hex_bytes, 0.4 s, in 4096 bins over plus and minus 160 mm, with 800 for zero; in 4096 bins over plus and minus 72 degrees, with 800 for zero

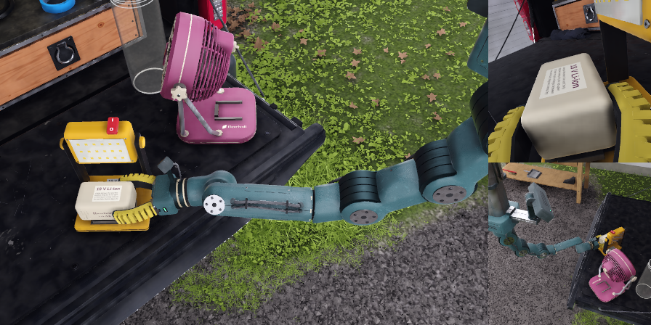R -294 856 574, -99 14 -2, -2 -1 100, 72. Base. Camera 929, -1 78 62, 100 1 0

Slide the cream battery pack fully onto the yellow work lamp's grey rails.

7F78057AB800800800535800800800
